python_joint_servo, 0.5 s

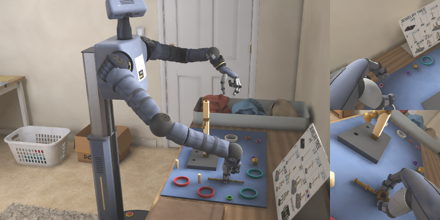R joints 52 28 -71 46 107 -66 -87, 550 -190 24, -10 0 -99, 1 100 0, 22, tips 15 29 124, 23 66 126, 6 66 125, -10 41 57, -22 41 51. L joints 56 58 -55 118 59 -66 55, 530 186 311, -3 -30 -96, -100 9 0, 38, tips 15 -21 125, 24 -73 126, 6 -73 125, -10 -40 66, -22 -39 60. Torso joints 820. Base. Camera 655 -1616 892, -24 91 -35, 97 24 -4
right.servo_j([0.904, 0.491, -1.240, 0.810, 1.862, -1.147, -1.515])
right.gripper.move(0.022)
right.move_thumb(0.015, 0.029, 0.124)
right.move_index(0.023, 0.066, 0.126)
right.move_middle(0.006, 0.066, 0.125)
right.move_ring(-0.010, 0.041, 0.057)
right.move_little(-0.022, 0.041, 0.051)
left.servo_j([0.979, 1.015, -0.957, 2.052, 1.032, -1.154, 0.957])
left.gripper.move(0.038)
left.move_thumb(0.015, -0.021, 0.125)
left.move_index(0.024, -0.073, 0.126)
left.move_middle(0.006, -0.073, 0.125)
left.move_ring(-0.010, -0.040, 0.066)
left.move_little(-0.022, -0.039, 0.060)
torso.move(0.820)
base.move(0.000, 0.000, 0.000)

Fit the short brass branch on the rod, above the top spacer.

right.servo_j([0.921, 0.553, -1.236, 0.944, 1.841, -1.138, -1.399])
right.gripper.move(0.007)
right.move_thumb(0.016, 0.040, 0.121)
right.move_index(0.023, 0.060, 0.124)
right.move_middle(0.006, 0.060, 0.123)
right.move_ring(-0.010, 0.042, 0.056)
right.move_little(-0.021, 0.041, 0.052)
left.servo_j([0.979, 1.017, -0.957, 2.056, 1.031, -1.155, 0.959])
left.move_thumb(0.015, -0.020, 0.125)
left.move_index(0.024, -0.074, 0.126)
left.move_little(-0.021, -0.039, 0.060)
